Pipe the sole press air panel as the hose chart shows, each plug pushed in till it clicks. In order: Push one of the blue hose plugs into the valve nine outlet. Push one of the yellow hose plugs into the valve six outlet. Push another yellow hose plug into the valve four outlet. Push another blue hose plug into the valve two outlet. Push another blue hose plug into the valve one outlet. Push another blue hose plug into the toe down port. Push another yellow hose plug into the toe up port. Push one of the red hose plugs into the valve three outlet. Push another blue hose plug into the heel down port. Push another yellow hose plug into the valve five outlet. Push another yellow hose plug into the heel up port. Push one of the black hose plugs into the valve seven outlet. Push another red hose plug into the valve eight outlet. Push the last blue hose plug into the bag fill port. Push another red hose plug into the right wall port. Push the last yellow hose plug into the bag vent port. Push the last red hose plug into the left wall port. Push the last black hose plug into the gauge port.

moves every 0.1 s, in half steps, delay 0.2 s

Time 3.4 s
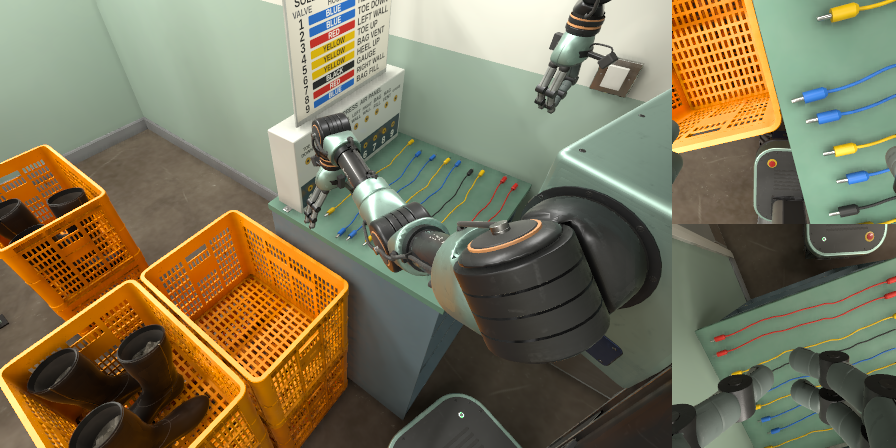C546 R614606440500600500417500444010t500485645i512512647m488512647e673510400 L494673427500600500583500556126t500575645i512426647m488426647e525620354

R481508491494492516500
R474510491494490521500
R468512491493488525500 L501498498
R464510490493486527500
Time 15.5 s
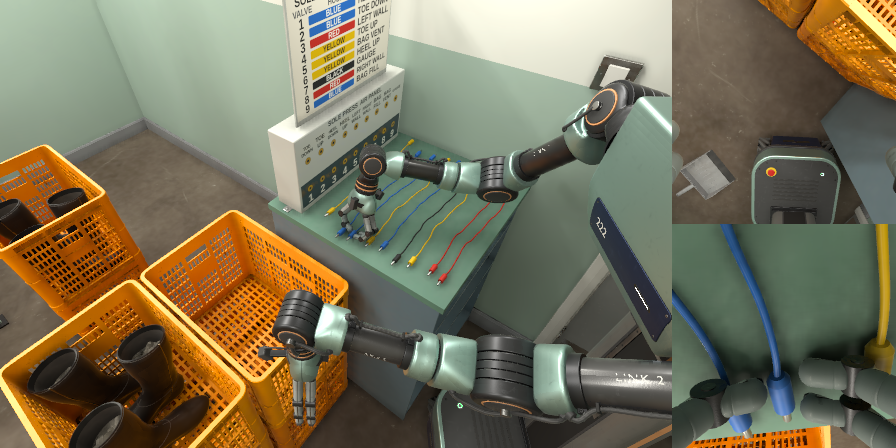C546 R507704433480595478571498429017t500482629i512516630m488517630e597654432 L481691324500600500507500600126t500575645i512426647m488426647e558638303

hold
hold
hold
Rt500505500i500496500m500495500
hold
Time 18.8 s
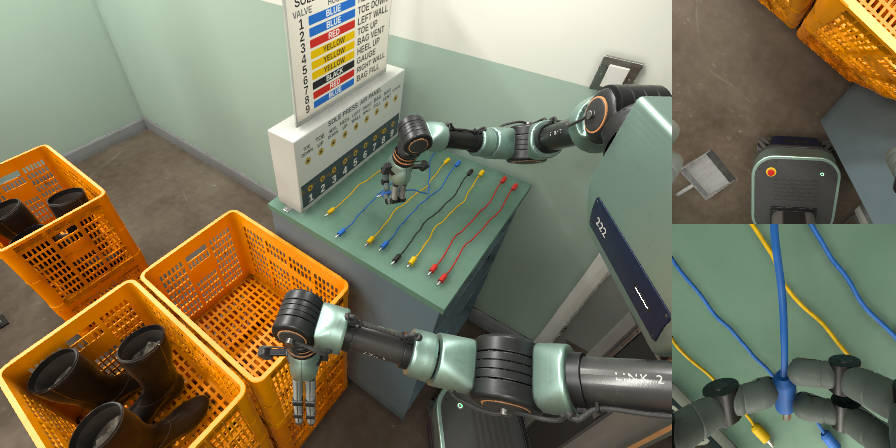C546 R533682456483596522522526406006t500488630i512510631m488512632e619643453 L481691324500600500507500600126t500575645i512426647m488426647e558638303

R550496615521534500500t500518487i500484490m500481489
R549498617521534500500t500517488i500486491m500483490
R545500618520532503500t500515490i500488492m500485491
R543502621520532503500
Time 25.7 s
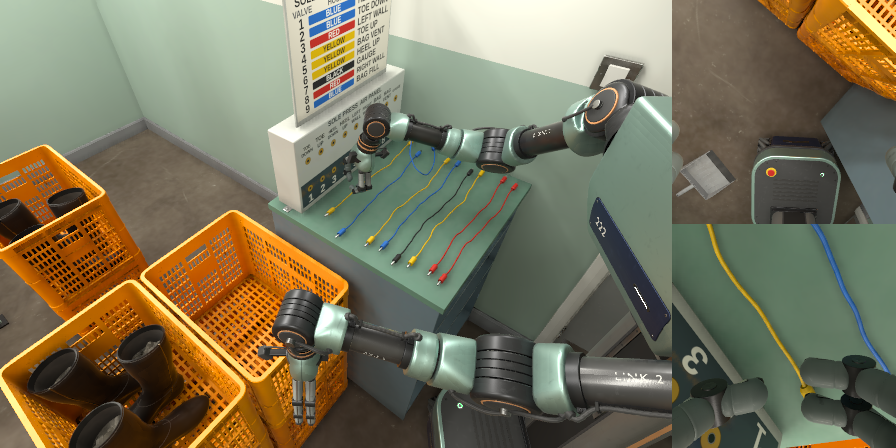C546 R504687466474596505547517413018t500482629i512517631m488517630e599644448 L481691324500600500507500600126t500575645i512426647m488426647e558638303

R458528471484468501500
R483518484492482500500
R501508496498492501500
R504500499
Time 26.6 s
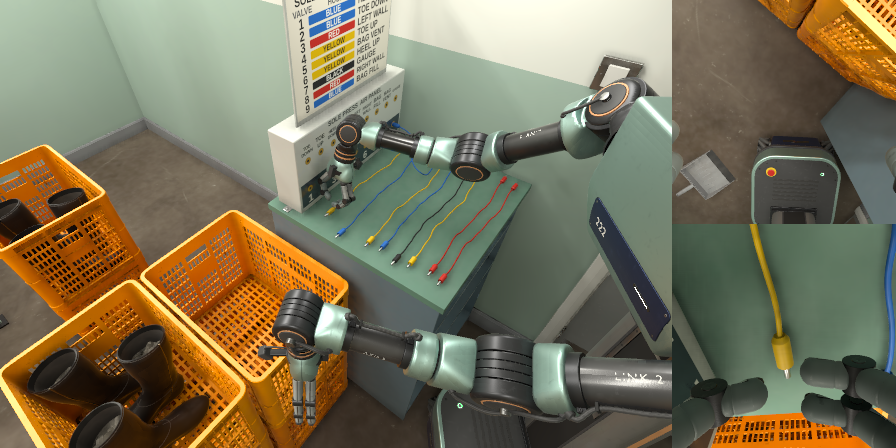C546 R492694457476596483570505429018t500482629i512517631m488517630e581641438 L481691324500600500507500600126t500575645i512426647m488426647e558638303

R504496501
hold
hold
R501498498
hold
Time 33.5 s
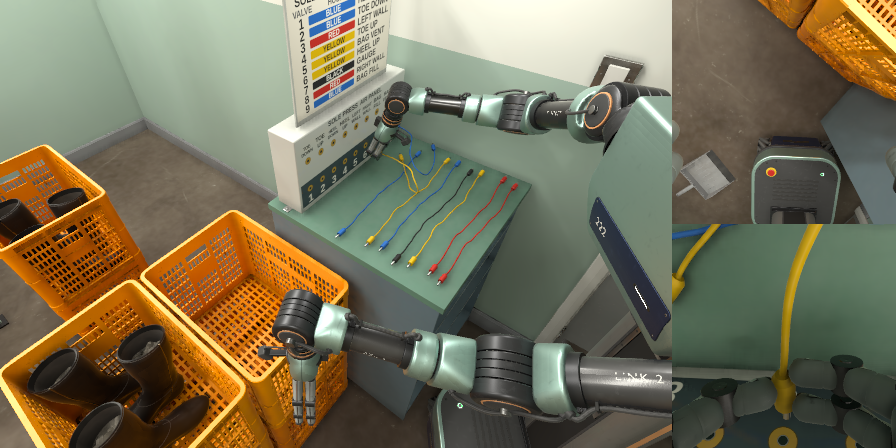C546 R530688510483595525439510421007t500487629i512511630m488512631e614627464 L481691324500600500507500600126t500575645i512426647m488426647e558638303

R492484507503504503500
R494486508503504503500
R493492506
R493498506
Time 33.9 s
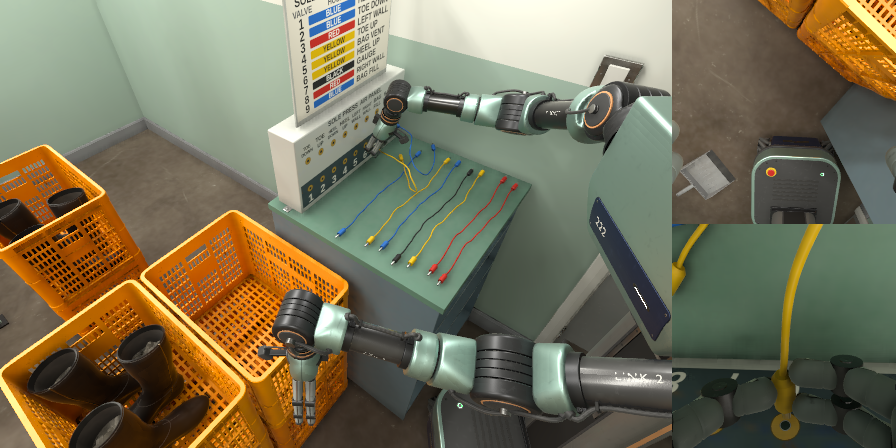C546 R528686511482595527437510423007t500487629i512511630m488512631e612627464 L481691324500600500507500600126t500575645i512426647m488426647e558638303

R493502504
R493502506
R493500506
R492498507
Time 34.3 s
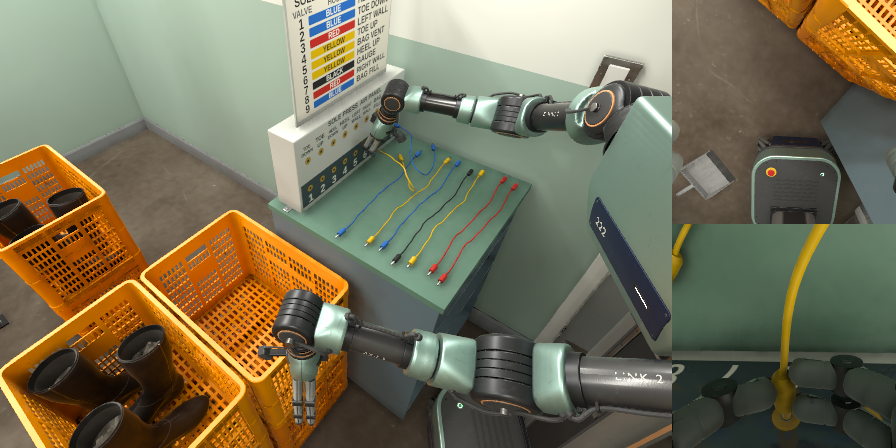C546 R527686513482594527437510423007t500487629i512511630m488512631e610629463 L481691324500600500507500600126t500575645i512426647m488426647e558638303

R492498507
R490496507
R486496510t500514491i500487491m500485491
R485496513t500516490i500486491m500484490
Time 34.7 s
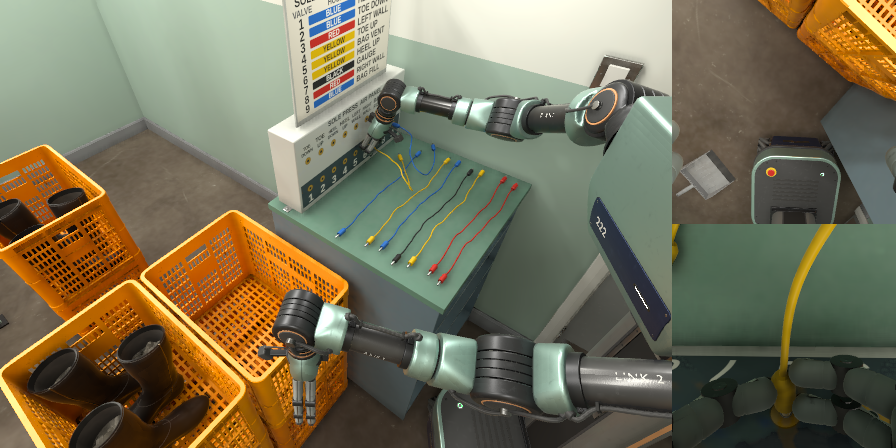C546 R525687515482595527436510423007t500487629i512511630m488512631e606630461 L481691324500600500507500600126t500575645i512426647m488426647e558638303

R484496511t500518488i500485489m500482489
R485496513
R486496510
Rt500518486i500485491m500483490
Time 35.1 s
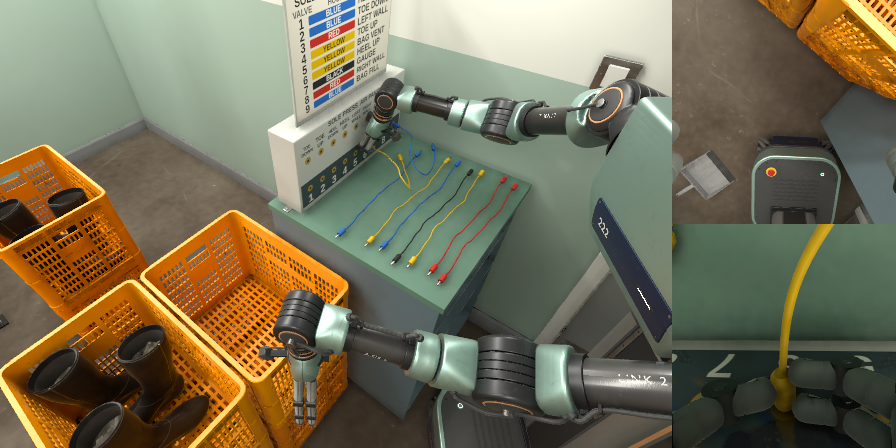C546 R524687516483595527436510424007t500487630i512511630m488512631e602630460 L482691324500600500507500600126t500575645i512426647m488426647e558638303

hold
hold
hold
hold
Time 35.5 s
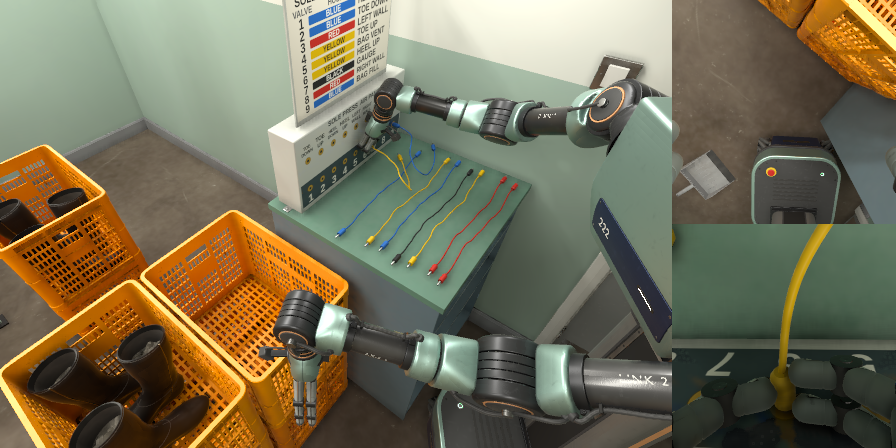C546 R523687516483595527436510424007t500487629i512511630m488512631e601630459 L482691324500600500507500600126t500575645i512426647m488426647e558638303

R490494507501504502500
R492494507500508500500
R492494507500510500500
R490494507500510500500
hold
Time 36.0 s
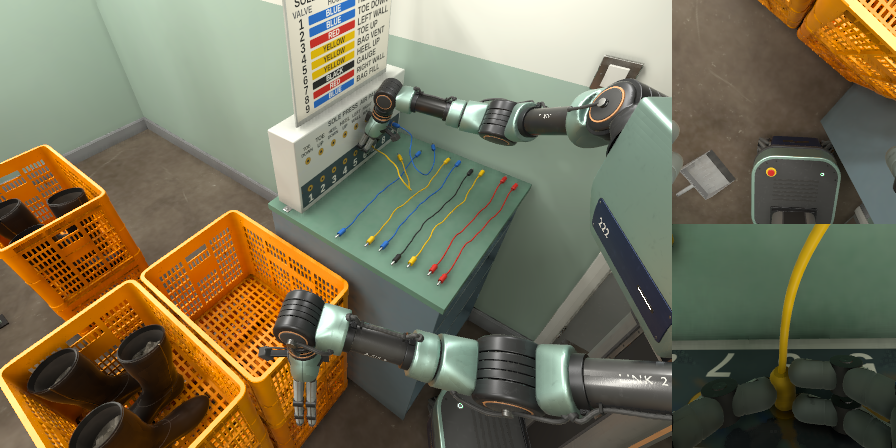C546 R523687516484595527434510425007t500487630i512511630m488512631e601630459 L481691324500600500507500600126t500575645i512426647m488426647e558638303

R488494510
hold
hold
hold
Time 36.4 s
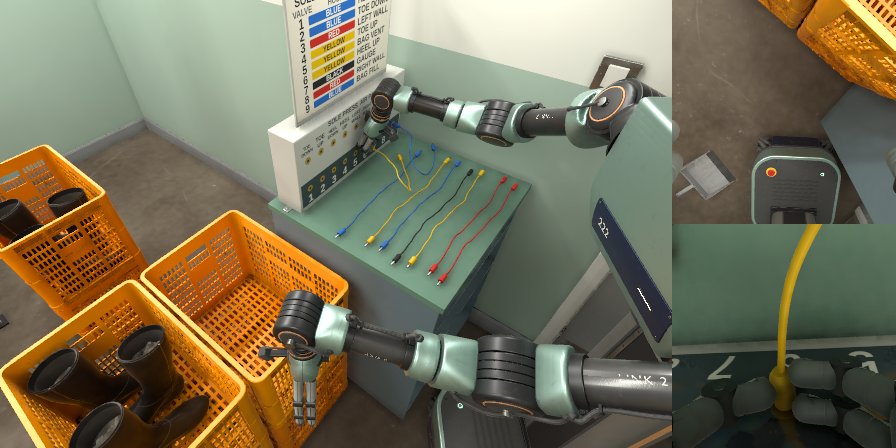C546 R523687516486595527432510428007t500487630i512510630m488512630e599631459 L481691323500600500507500600126t500575645i512426647m488426647e558638303

hold
R492494507t500510494i500492496m500491496
R497496503501500502500t500501500i500499500m500499500
R501496498500490500500t500498500i500501500m500501500
R508498493500480500500t500497500i500503500m500503500
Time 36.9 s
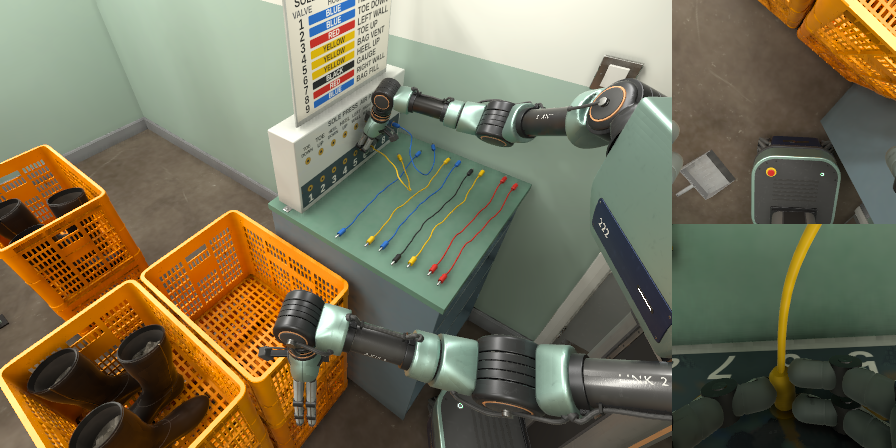C546 R523687516485595528432510428007t500487630i512510630m488512631e599631458 L481691324500600500507500600126t500575645i512426647m488426647e558638303

R508500493500484500500t500496500i500504500m500505500
R509500495t500496500i500505500
Rm500503500
hold
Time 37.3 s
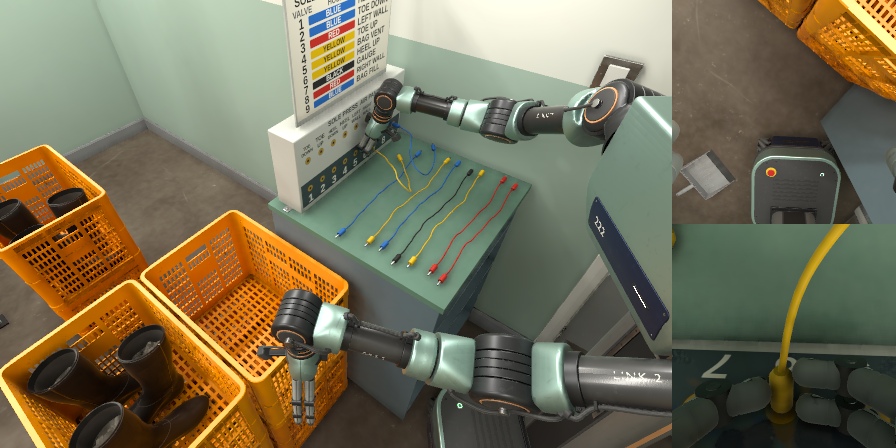C546 R523687515483595526439510422014t500483630i512514630m488515631e603630460 L481691324500600500507500600126t500575645i512426647m488426647e558638303

hold
Rt500501500
hold
hold
hold
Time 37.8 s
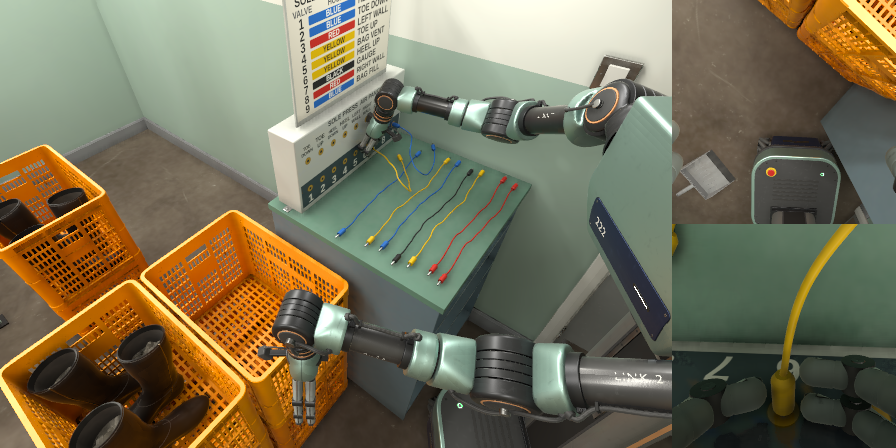C546 R524687515483595526439510422018t500482630i512517631m488517631e604630460 L481691324500600500507500600126t500575645i512426647m488426647e558638303

R503496497
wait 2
Rt500505500i500495500m500495500
hold
Ri500495500m500495500
Rt500504500i500495500m500495500
Rt500498500i500495500m500495500
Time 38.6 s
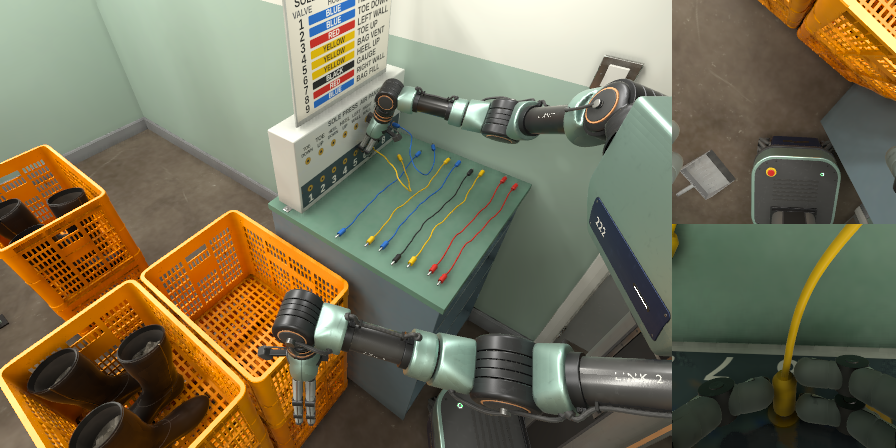C546 R524687515483595526439510422010t500486630i512513631m488513631e604630460 L481691324500600500507500600126t500575645i512426647m488426647e558638303

Rt500502497i500497498m500497498
Rt500510492i500492494m500492494
Rt500518487i500488491m500487491
R502496499t500520487i500485491m500484490
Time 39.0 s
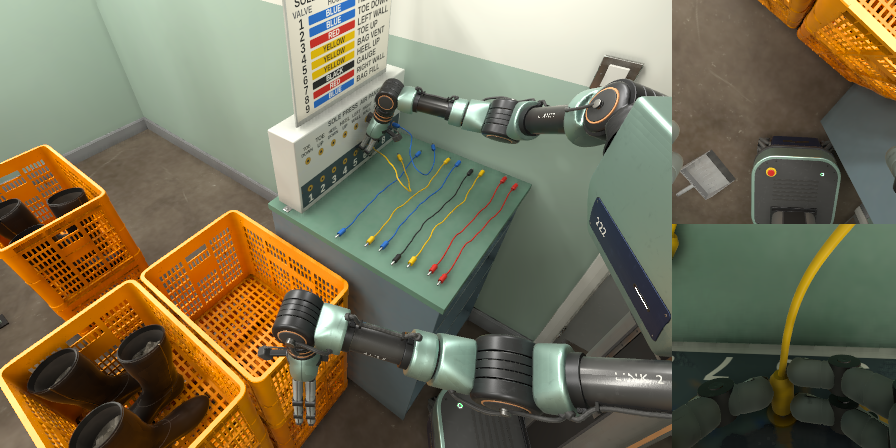C546 R524687515483595526439510422008t500486630i512510631m488511631e604630460 L481691324500600500507500600126t500575645i512426647m488426647e558638303

R498496501
R493496504m500483490
R488496508t500519486i500484490
R484496511
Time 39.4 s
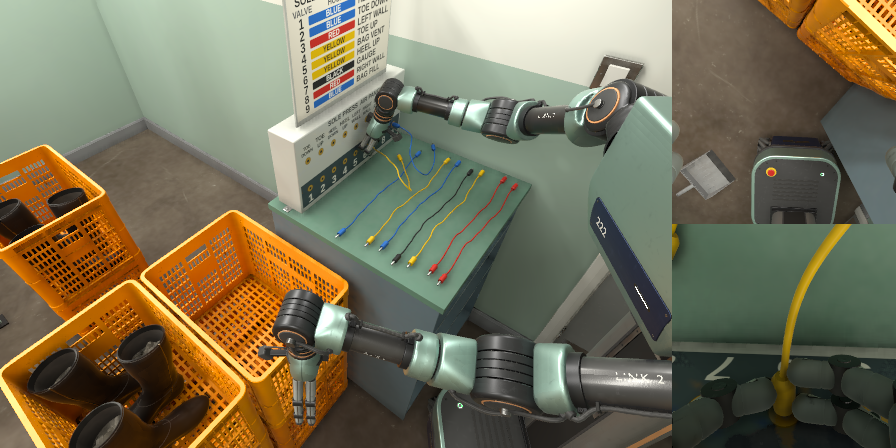C546 R524687515483595526439510422007t500487629i512510631m488512631e603630460 L481691324500600500507500600126t500575645i512426647m488426647e558638303

R484498511
R486498510
hold
hold
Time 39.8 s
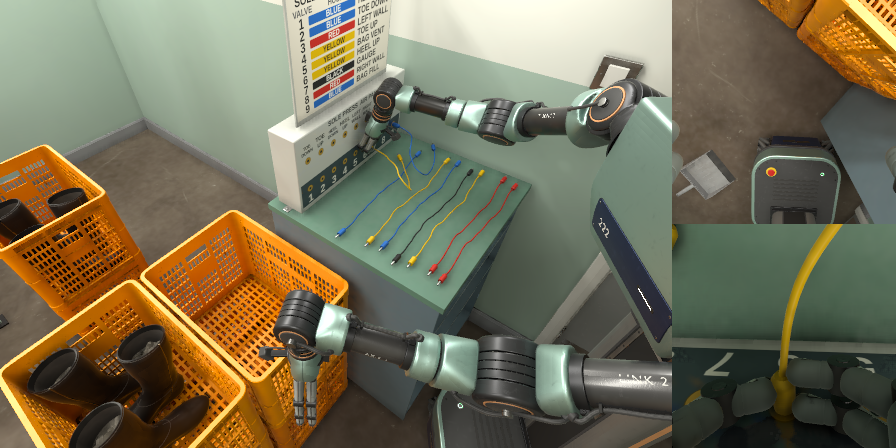C546 R523687516483595526439510422006t500487629i512510631m488512631e600630459 L482691324500600500507500600126t500575645i512426647m488426647e558638303

hold
hold
hold
R497496503
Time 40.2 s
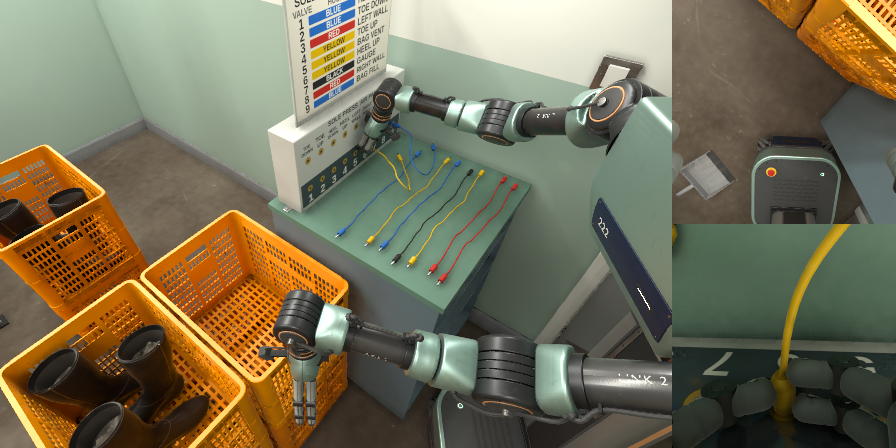C546 R523687516483595526439510422006t500487629i512510631m488512631e600630459 L481691324500600500507500600126t500575645i512426647m488426647e558638303

R501496498t500514491i500490493m500487493
R507496494t500504497i500499497m500497497
R512494490t500496500i500507499m500504499
R516484485t500494501i500508500m500506500
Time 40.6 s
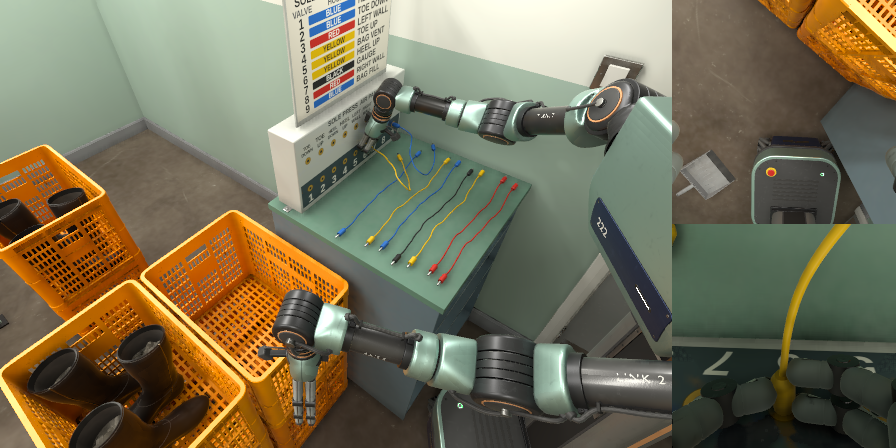C546 R523687516483595526439511422006t500487629i512510631m488512631e601630459 L481691324500600500507500600126t500575645i512426647m488426647e558638303

R517472480499498498500t500494501i500508501m500506501
R515468481498492501500i500503501m500503501
R514470477498484501500t500499500
R512468455496470499500
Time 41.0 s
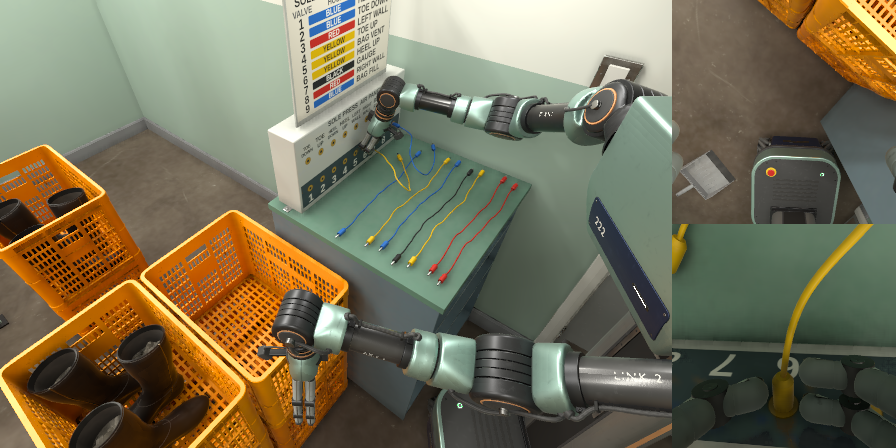C546 R525684514483595526440511421018t500482630i512517630m488517631e606629462 L481691324500600500507500600126t500575645i512426647m488426647e558638303

R509464424494454500500t500501500
R506466398494444500500
R504476384494442500500
R498486378492440500500
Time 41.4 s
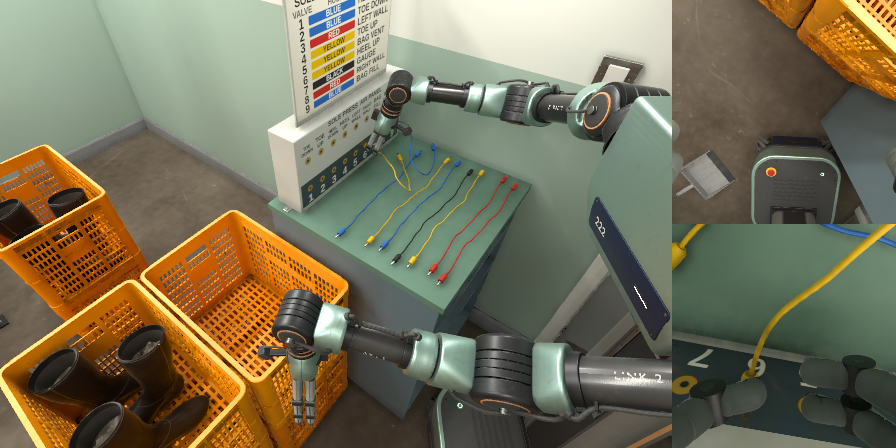C546 R527678503477596518461508408018t500482630i512517631m488517631e615622467 L481691324500600500507500600126t500575645i512426647m488426647e558638303

R493494377492440500500
R491502378494438500500
R491508382493440498500
R491512384493440498500
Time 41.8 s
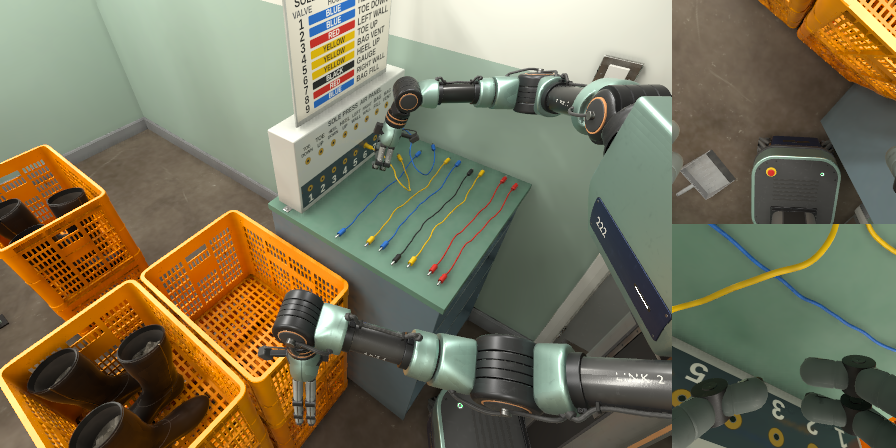C546 R526676478473596504502504400018t500482630i512517631m488517631e621616470 L481691324500600500507500600126t500575645i512426647m488426647e558638303

R489516384493440498500
R488522389493440498500
R489528397493442496500
R489534399493440496500
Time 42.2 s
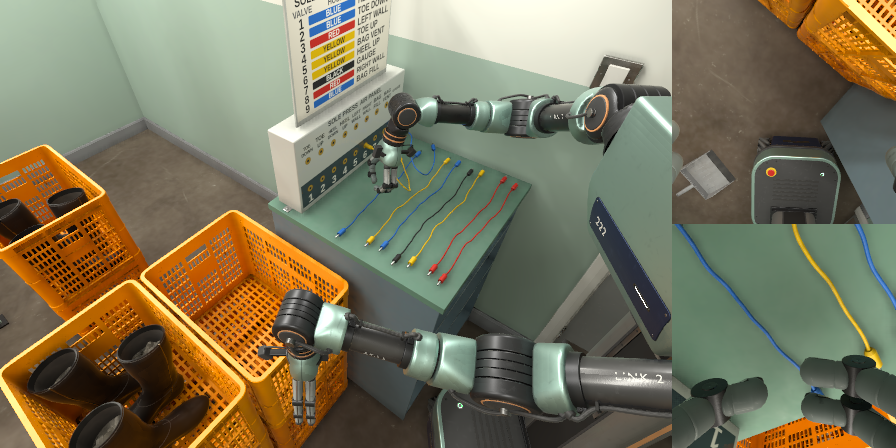C546 R523680454476596489543500410018t500482630i512517631m488517631e618630463 L481691324500600500507500600126t500575645i512426647m488426647e558638303

R490538407493440496500
R490544422495442497500
R491550434495444497500
R496540457495460497500
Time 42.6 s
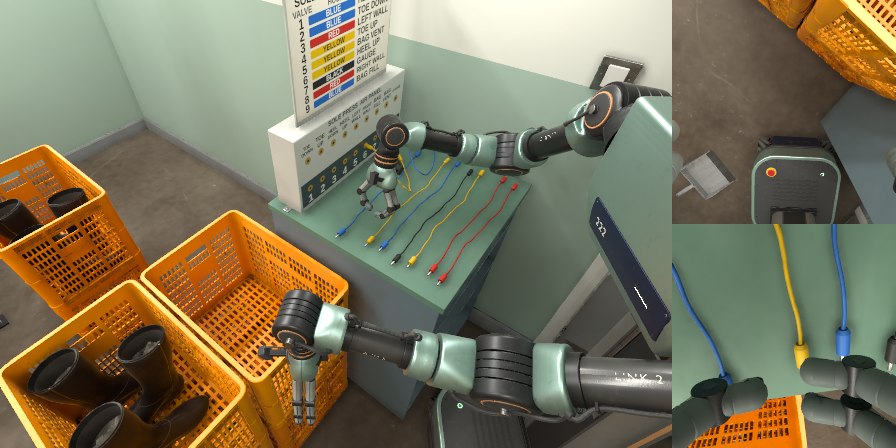C546 R521687435487596475576494435018t500482630i512517631m488517631e608647448 L481691324500600500507500600126t500575645i512426647m488426647e558638303

R500528477498474499500
R503512495500488500500
hold
hold
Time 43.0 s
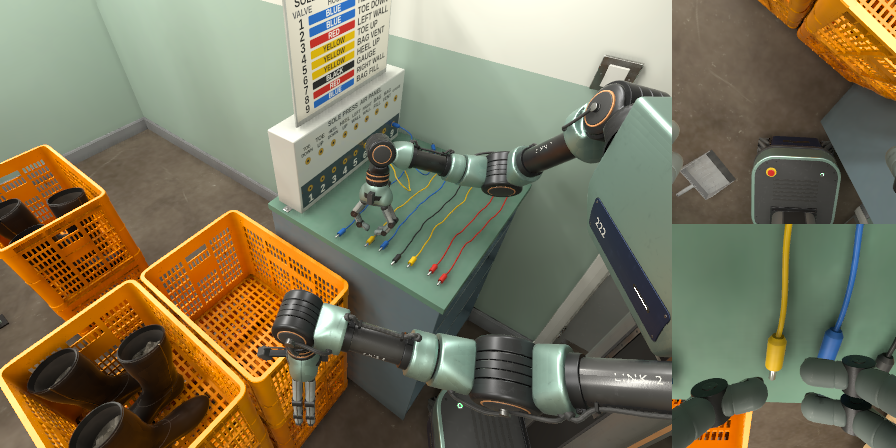C546 R520695427495595471590491457018t500482630i512517631m488517631e601653436 L481691324500600500507500600126t500575645i512426647m488426647e558638303

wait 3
R502498499
R500498500
hold
hold
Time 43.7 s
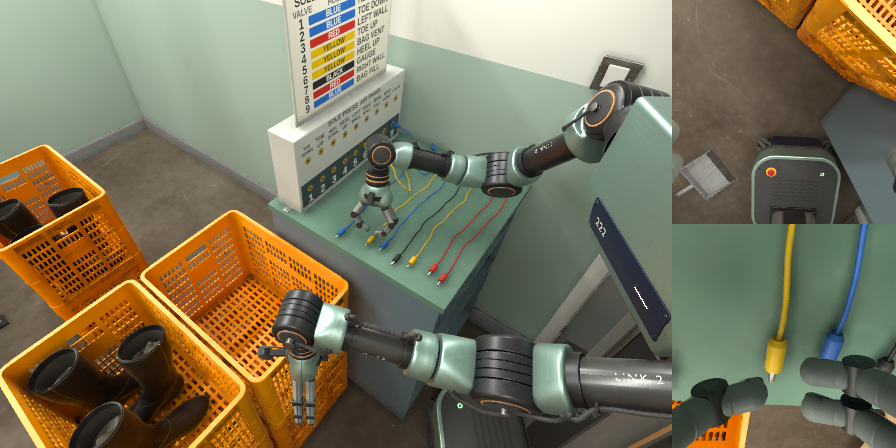C546 R520695427495595471590492458018t500482630i512517631m488517631e601653436 L481691324500600500507500600126t500575645i512426647m488426647e558638303

hold
R504514499
R506530498498500501500
R506538498
R503532497
